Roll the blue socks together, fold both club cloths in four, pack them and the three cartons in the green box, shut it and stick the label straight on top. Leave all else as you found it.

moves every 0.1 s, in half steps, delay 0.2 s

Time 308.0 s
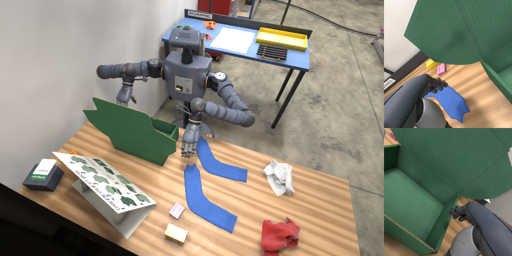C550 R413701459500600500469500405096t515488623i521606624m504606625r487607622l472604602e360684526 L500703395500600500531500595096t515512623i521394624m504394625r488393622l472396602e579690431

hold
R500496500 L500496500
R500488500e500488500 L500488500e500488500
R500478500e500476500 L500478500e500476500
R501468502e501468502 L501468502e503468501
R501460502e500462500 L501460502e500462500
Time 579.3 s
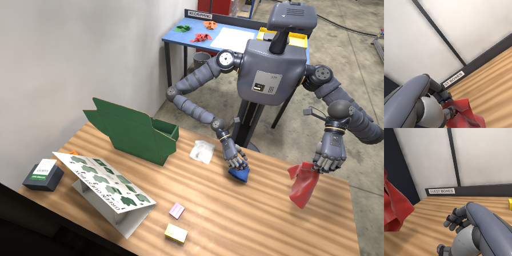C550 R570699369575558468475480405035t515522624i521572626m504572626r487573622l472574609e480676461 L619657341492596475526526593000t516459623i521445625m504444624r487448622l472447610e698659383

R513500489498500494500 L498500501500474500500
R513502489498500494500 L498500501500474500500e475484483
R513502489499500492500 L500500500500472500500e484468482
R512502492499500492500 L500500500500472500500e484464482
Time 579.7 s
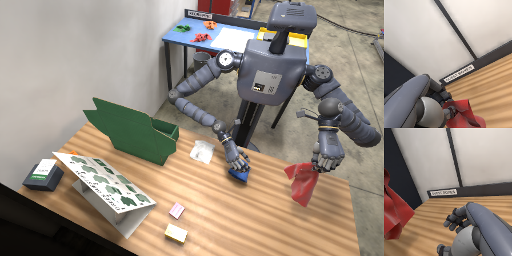C550 R573699366578554468474480405035t515522624i521572626m504572626r487573622l472574609e483679460 L619657341498596474506526596000t516459623i521445625m504444624r487448622l472447610e691658379

R511502490498500492500 L498500501502474499500e488452483
R511500490498500492500 L496498501502474499500e497428484
R511500490498500494500 L498498501500474500500e496406489
R513502489500500494500e507506496 L500500500500474500500e496404493
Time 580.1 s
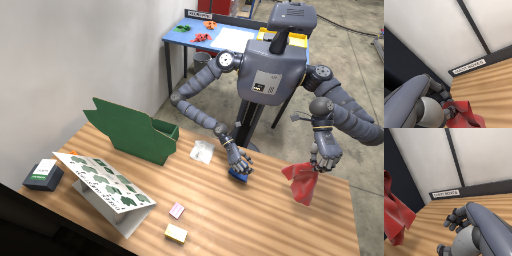C550 R575700364581549467473481406035t515522624i521572626m504572626r487573622l472574609e485682459 L619657341503597474488526596000t516459623i521445625m504444624r487448622l472447610e689651376

R514502491499500492500e515518495 L500500500502474499500m500502500e488410495
R513502489498502492500e516524499 L500500500502472499500e480418496
R511502490498502492500e516520497 L498498501500472500500t500493497e475426500
R511500490498500492500e516516497 L498498501500474500500t500492497e471432501
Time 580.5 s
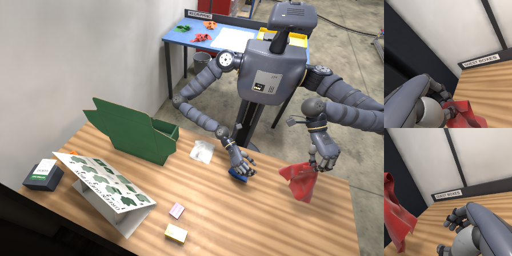C550 R578700362584543466472482406035t515522624i521572626m504572626r487573622l472574609e489686458 L619657341509597476466526591000t516459623i521445625m504445625r487448622l472447610e686626374

R514502491500500494500e518516496 L498498501500474500500e469438502
R513502489500500494500 L500498500500472500500e470444504
R511502490498500492500 L500500500502472499500e468452504
R511502490498500492500 L499500498502474499500e466458505
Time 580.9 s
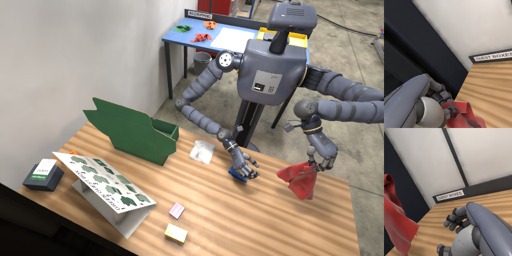C550 R581700359586539466471482406035t515522624i521572626m504572626r487573622l472574609e492689457 L619657341514597478448526581000t516459623i521445625m504445625r487448622l472447610e680613374

R510500493498500494500 L497498499500480500500e472468505
R506500494499500496500 L498498501500486500500e480478504
L501498502500492500500
hold
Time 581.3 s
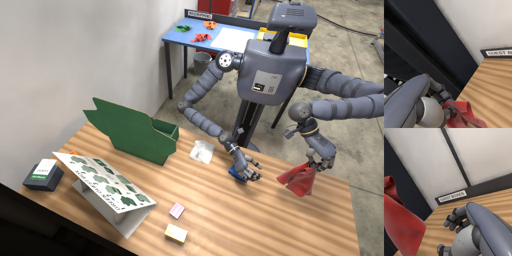C550 R583700358588534466470482406035t515522624i521572626m504572626r487573622l472574609e495693456 L619657341517597481436526572000t516459623i521445625m504445625r487448622l472447610e674605375

L500500500
hold
hold
L500500500
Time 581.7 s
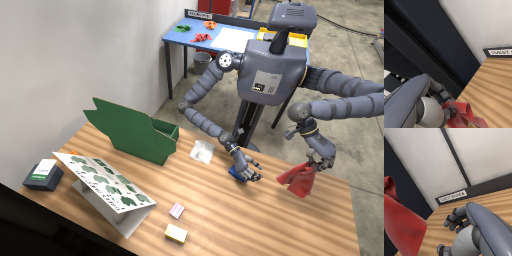C550 R583700357588534466470482406035t515522624i521572626m504572626r487573622l472574609e495693456 L619656341517597481435526571000t516459623i521445625m504445625r487448622l472447610e673605375

hold
hold
hold
hold
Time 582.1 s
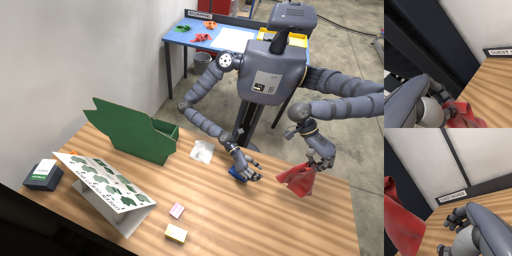C550 R583700357588534466470482406035t515522624i521572626m504572626r487573622l472574609e495693456 L619657341517597481435526571000t516459623i521445625m504445625r487448622l472447610e673605375

hold
hold
hold
hold
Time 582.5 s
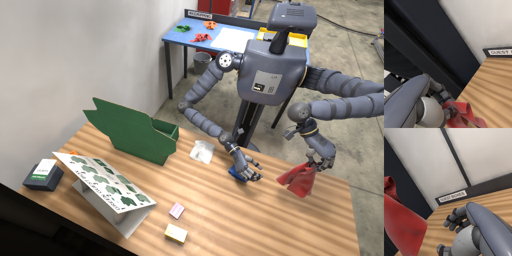C550 R583700357588534466470482406035t515522624i521572626m504572626r487573622l472574609e495693456 L619657341517597481435526571000t516459623i521445625m504445625r487448622l472447610e673605375

hold
hold
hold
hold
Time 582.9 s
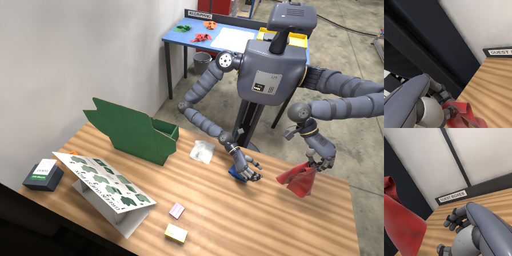C550 R583700357588534466470482406035t515522624i521572626m504572626r487573622l472574609e495693456 L619657341517597481435526571000t516459623i521445625m504445625r487448622l472447610e673605375

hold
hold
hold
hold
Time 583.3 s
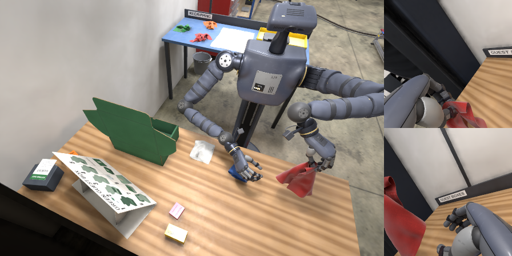C550 R583700357588534466470482406035t515522624i521572626m504572626r487573622l472574609e495693456 L619657341517597481435526571000t516459623i521445625m504445625r487448622l472447610e673605375

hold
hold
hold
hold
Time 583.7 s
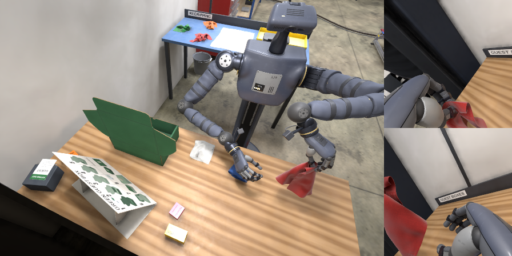C550 R583700357588534466470482406035t515522624i521572626m504572626r487573622l472574609e495693456 L619657341517597481435526571000t516459623i521445625m504445625r487448622l472447610e673605375

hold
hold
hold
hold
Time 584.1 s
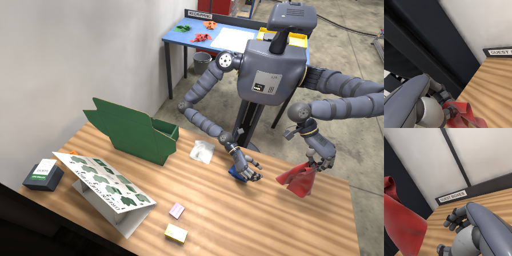C550 R583700357588534466470482406035t515522624i521572626m504572626r487573622l472574609e495693456 L619657341517597481435526571000t516459623i521445625m504445625r487448622l472447610e673605375

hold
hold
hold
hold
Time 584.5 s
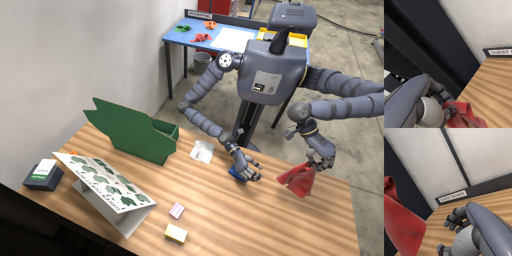C550 R583700357588534466470482406035t515522624i521572626m504572626r487573622l472574609e495693456 L619657341517597481435526571000t516459623i521445625m504445625r487448622l472447610e673605375

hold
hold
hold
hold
